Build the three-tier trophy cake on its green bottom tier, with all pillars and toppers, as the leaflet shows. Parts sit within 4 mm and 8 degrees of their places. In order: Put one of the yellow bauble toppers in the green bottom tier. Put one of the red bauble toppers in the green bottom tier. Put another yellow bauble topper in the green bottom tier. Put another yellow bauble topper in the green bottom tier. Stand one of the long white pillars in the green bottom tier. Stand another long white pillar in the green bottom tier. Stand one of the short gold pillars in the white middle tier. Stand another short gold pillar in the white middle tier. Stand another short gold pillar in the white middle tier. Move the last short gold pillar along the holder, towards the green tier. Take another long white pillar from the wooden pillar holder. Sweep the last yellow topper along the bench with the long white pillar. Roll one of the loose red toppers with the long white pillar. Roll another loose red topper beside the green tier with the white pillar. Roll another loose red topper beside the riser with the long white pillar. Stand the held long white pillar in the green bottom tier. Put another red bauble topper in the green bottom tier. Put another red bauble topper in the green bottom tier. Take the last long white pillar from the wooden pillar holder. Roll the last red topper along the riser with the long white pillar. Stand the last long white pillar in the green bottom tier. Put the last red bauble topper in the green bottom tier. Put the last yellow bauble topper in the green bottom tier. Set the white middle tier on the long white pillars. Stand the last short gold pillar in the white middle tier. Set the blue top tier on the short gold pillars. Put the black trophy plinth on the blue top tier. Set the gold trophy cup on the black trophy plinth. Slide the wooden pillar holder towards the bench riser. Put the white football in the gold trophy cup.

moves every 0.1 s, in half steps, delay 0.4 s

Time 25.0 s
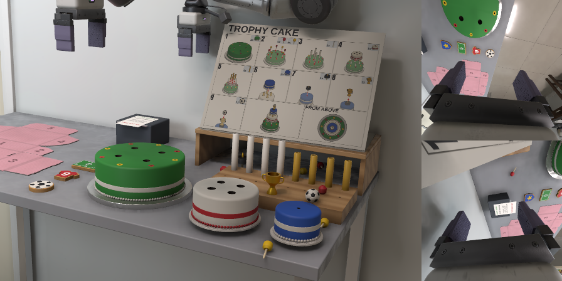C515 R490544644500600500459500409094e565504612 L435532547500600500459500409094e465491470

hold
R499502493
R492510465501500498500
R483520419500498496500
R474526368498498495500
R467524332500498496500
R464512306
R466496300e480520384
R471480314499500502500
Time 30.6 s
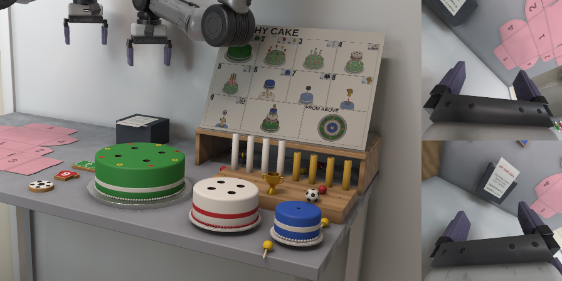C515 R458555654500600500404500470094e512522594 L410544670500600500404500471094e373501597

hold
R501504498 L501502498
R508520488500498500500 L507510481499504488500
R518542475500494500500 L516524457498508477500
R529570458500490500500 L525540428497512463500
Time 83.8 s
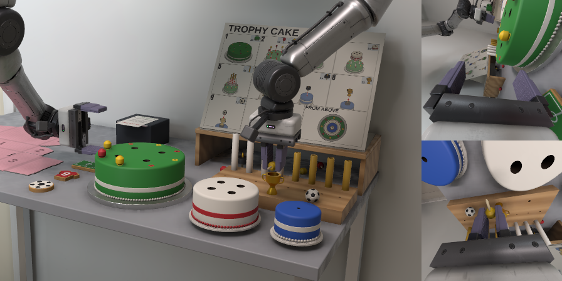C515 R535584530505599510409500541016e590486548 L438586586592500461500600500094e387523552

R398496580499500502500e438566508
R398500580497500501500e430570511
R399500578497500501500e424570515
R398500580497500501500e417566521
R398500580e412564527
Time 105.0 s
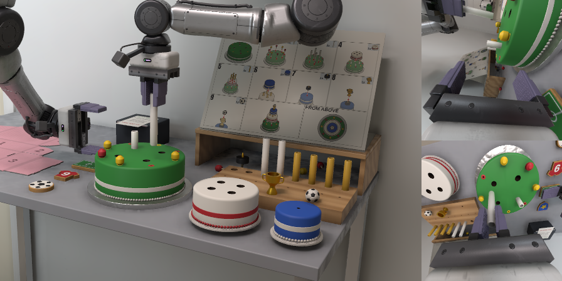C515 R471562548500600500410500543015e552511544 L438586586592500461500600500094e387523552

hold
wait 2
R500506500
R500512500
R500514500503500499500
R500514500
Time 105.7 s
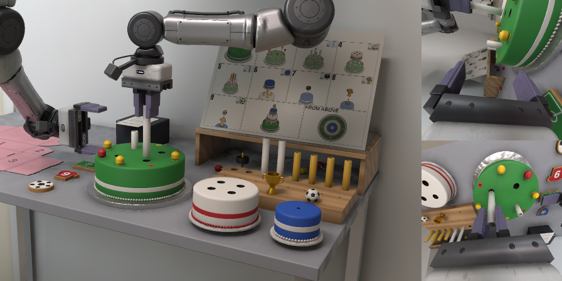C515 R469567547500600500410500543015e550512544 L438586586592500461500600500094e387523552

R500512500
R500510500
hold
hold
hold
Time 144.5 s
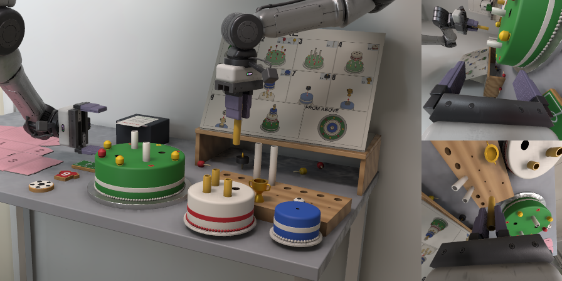C515 R518568550500600500429500430014e591494572 L438586586592500461500600500094e387523552

R504538515
R501520503
hold
hold
hold
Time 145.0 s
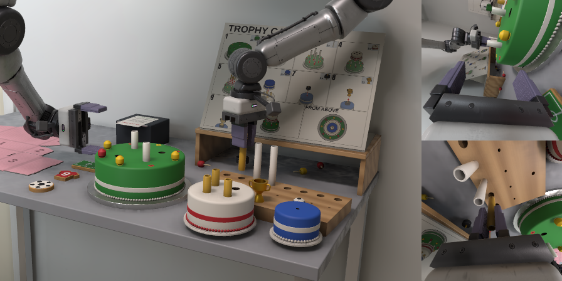C515 R522587565500600500429500430014e590497583 L438586586592500461500600500094e387523552

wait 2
R498508499498500499500
R498516499
R498518499498500499500
R500514500
R502508501
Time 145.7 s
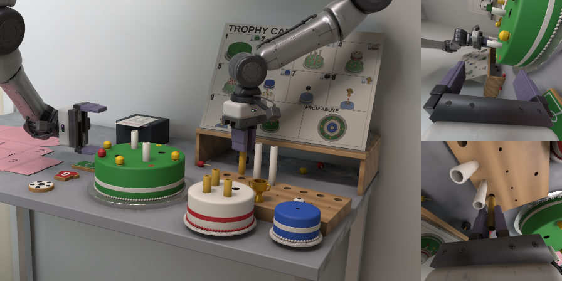C515 R523589565500600500429500430014e589498583 L438586586592500461500600500094e387523552

hold
hold
R500502500
R500498500
hold
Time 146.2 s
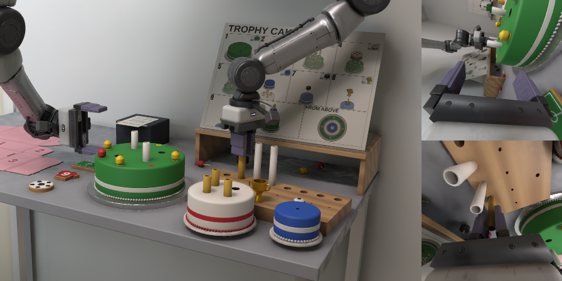C515 R522591565501600498429499430014e587499583 L438586586592500461500600500094e387523552

R499500502
R499506502
R499508502
R500506500
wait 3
R500516500
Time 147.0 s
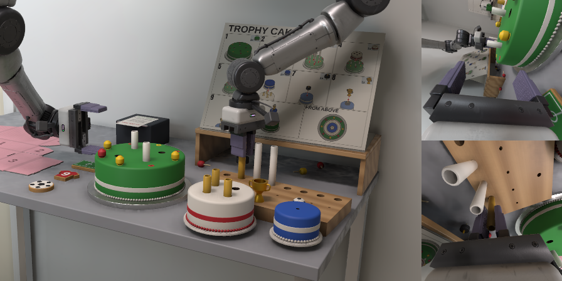C515 R522592566501600499429500430014e587500583 L438586586592500461500600500094e387523552

R500530500500500500510
R500524500
hold
hold
hold
hold
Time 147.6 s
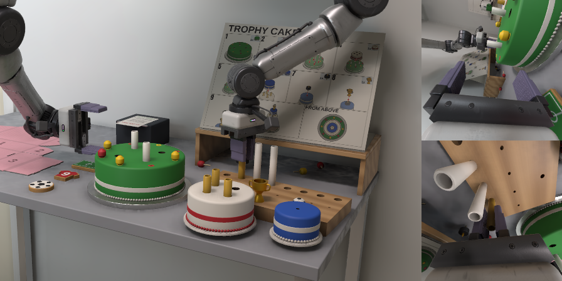C515 R522596566501600499429500430014e586501583 L438586586592500461500600500094e387523552

hold
hold
hold
R500472500
R501438498500502500500
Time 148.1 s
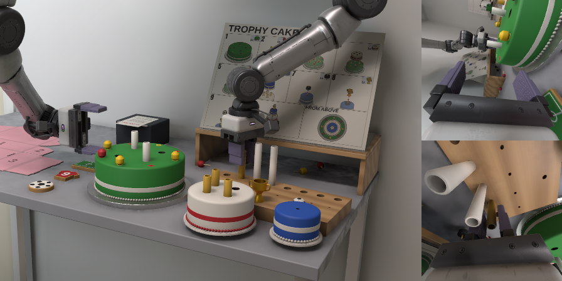C515 R522597566501600499429500430024e585501583 L438586586592500461500600500094e387523552

R506406496502514501500e539462501
R512392493504530500500e545452493
R520394485507544499500e548444478
R531412477509556500503e544440468
R548450465510566502500e540442462
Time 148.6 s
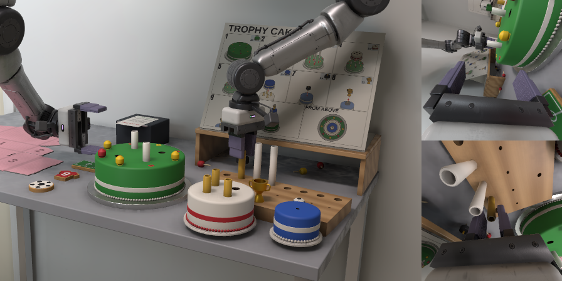C515 R522590565501600499429500430024e588499583 L438586586592500461500600500094e387523552

R560488458512572503500e531448457
R555530459512572503500e512470455
R541560469511566505500
R524562482507548503500
R511544490504530502500
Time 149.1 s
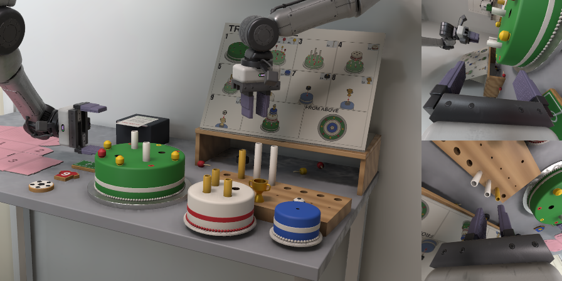C515 R529567561501600504406502466027e600485577 L438586586592500461500600500094e387523552

R504524497502516501500
hold
hold
hold
R500500500500502500500
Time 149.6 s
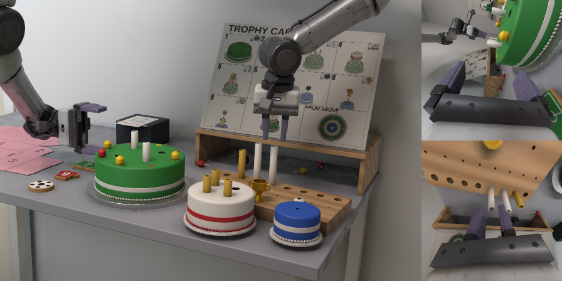C515 R539579554502599512401500516027e599482567 L438586586592500461500600500094e387523552

R500500500500504500500
R498500499500504500500
hold
hold
hold
R500516500
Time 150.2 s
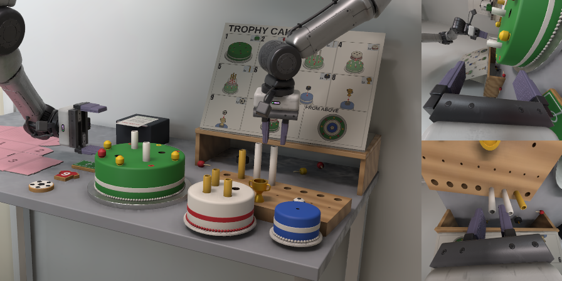C515 R539580553502599512402500520027e599482566 L438586586592500461500600500094e387523552

R500532500
R500536500
R502528501
R502514501
R499504502
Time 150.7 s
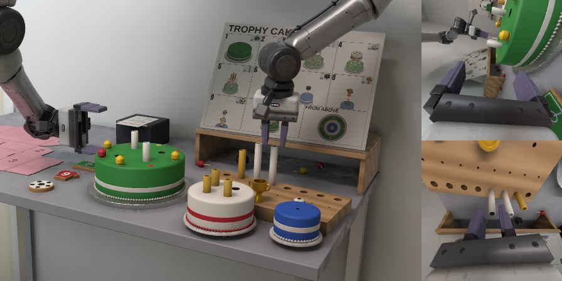C515 R539582553502599512402500520027e598483566 L438586586592500461500600500094e387523552

hold
R500500500500500500495
hold
hold
R500500500500500500495
hold
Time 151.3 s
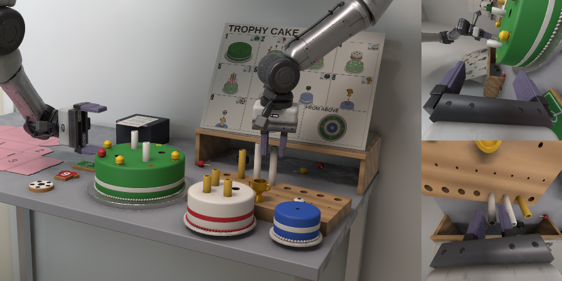C515 R539587554502599512402500520027e596486565 L438586586592500461500600500094e387523552

R500500500500500500495
hold
R500500500500500500495
hold
R500500500500500500495
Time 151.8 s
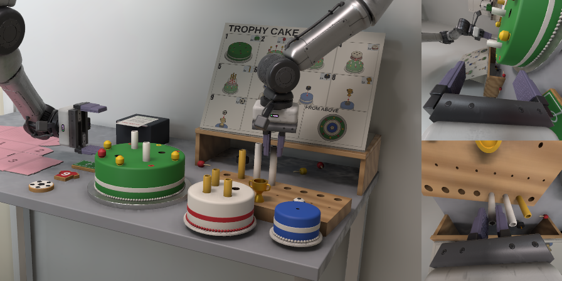C515 R539587553502599512402500520018e596486565 L438586586592500461500600500094e387523552

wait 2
R500478500
R500458500e517482510
R502456501e517480510
R500466500e513484506
R498482499e505490503
R500494500e502498501
